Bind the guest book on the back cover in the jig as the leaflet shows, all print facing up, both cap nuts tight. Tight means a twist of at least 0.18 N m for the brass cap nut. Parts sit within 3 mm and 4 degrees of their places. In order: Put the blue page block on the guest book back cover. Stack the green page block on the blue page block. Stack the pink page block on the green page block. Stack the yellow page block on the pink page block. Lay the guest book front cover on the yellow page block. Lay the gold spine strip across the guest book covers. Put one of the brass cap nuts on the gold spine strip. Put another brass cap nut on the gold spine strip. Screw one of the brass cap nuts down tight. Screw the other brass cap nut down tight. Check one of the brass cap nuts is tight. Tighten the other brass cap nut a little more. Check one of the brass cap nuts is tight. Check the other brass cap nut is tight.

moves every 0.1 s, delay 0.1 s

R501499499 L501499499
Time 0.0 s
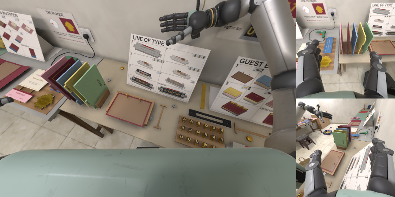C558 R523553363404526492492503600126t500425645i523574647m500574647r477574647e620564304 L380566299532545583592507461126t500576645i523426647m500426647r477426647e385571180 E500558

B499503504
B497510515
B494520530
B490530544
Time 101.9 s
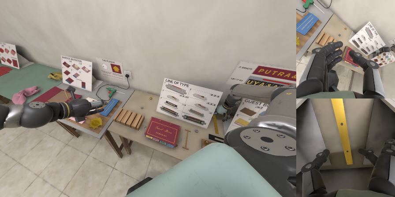C547 R644681368500600500407500537069t500450645i523599633m500536638r477603629e626563310 L448598334544560567583444495016t500518644i523484647m500484647r477484646e365548231 E474546

Rt500509494m500490493
Rt500509491m500497497
R499500499501499500500t500509488m500497499
Rt500510489m500497500
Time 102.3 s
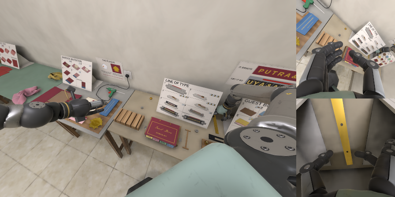C547 R644681368499600500407499537051t500460639i523599633m500528631r477603629e626563310 L448598334544560567583444495016t500518644i523484647m500484647r477484646e365548231 E474546

R500499498t500510492
R499499497t500508496m500497500
Rt500498503i500503497m500495498r500499501
R499499498500499501500t500494503i500504496m500499500r500499500
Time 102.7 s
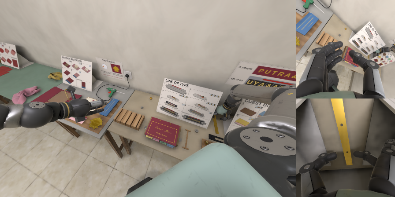C547 R643682368499600501407499536037t500471628i523599633m500525631r477603629e626563310 L448598334544560567583444495016t500518644i523484647m500484647r477484646e365548231 E474546

R500500498t500497500
Rt500502498r500500499
Ri500504496
R499499498
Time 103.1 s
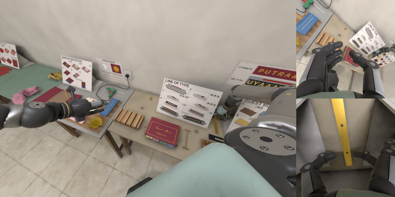C547 R643682368498600500406498535039t500468629i523598633m500524631r477602629e626563310 L448598334544560567583444495016t500518644i523484647m500484647r477484646e365548231 E474546

R499500498501499501500t500503500r500501500
R499500498t500505499m500496498
Rt500509497i500501499m500488495r500498502
R499499498t500502500i500505496m500501500r500499501
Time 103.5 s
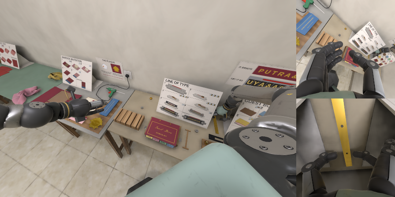C547 R643682368497600501406497534033t500472629i523598633m500523630r477603628e627563309 L448598334544560567583444495016t500518644i523484647m500484647r477484646e365548231 E474546

R499500498t500500501i500507494
R499500498500499501500i500506494
Ri500503497
hold
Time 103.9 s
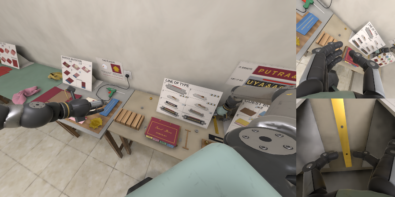C547 R643683367496600501406496534033t500474629i523602629m500524630r477602629e627563309 L448598334544560567583444495016t500518644i523484647m500484647r477484646e365548231 E474546

hold
R498503496501499499500
R497508493501498499500
R497510493500497500500
R497509494500497500500
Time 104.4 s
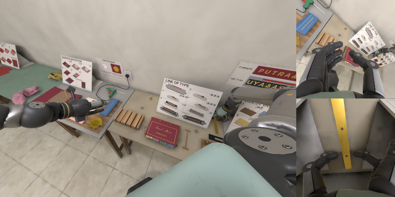C547 R642685366497600502405496532033t500473629i523603629m500525630r477602629e627563309 L448598334544560567583444495016t500518644i523484647m500484647r477484646e365548231 E474546

R497507496
R499505497
hold
hold
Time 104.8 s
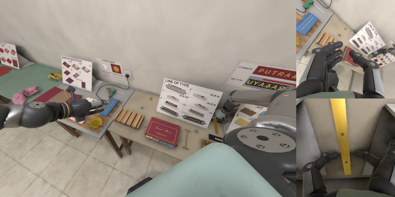C547 R642689365497600501405496530033t500474629i523603629m500525630r477602629e626565309 L448598334544560567583444495016t500518644i523484647m500484647r477484646e365548231 E474546

R499500499500500499500
hold
R499500499
R499500499500500500500
